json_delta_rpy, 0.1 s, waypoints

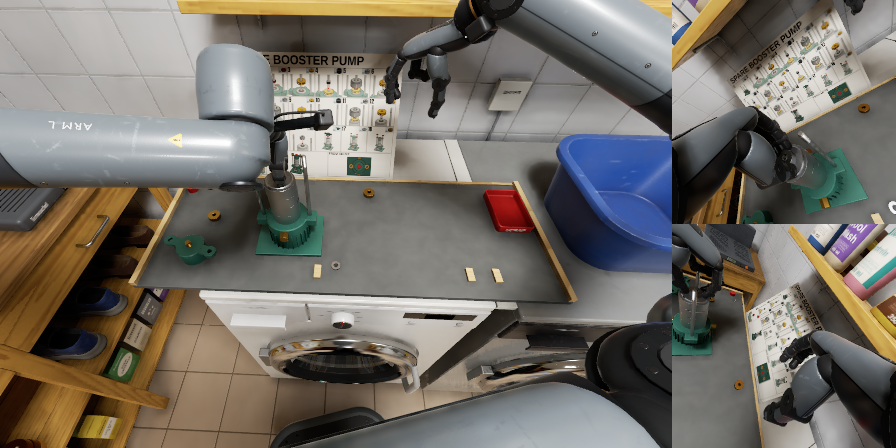R 583 -256 276, 0 -1 -100, 81 58 -1, 67, tips 16 5 124, 27 88 125, 6 89 125, -13 41 67. L 526 1 206, -1 0 -100, -100 5 0, 19, tips 17 -28 124, 25 -64 124, 6 -64 124, -13 -40 66. Base. Head -12 52. Camera 125 -16 546, 61 -13 -78, -21 -98 0

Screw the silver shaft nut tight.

{"right": {"position": {"x": -0.5, "y": 0.0, "z": 0.4}, "rotation": {"roll": -0.2, "pitch": -0.1, "yaw": -0.1}, "grip": 0.71, "thumb": {"thumb_x": 0.1, "thumb_y": -0.5, "thumb_z": 0.0}, "index": {"index_x": 0.4, "index_y": 0.4, "index_z": 0.0}, "middle": {"middle_x": 0.0, "middle_y": 0.2, "middle_z": 0.0}, "ring": {"ring_x": -0.1, "ring_y": -0.3, "ring_z": -0.4}}, "left": {"position": {"x": -0.7, "y": 0.3, "z": 0.2}, "rotation": {"roll": 0.0, "pitch": 0.0, "yaw": -5.1}, "grip": 0.03, "thumb": {"thumb_x": 1.9, "thumb_y": -16.8, "thumb_z": -4.6}, "index": {"index_x": -1.0, "index_y": 7.1, "index_z": -1.4}, "middle": {"middle_x": 0.0, "middle_y": 5.3, "middle_z": -2.3}, "ring": {"ring_x": 0.0, "ring_y": 0.0, "ring_z": -2.9}}, "base": {"forward": 0.0, "left": -0.1, "turn_left": 0.0}, "head": {"pan": -0.7, "tilt": -0.3}}
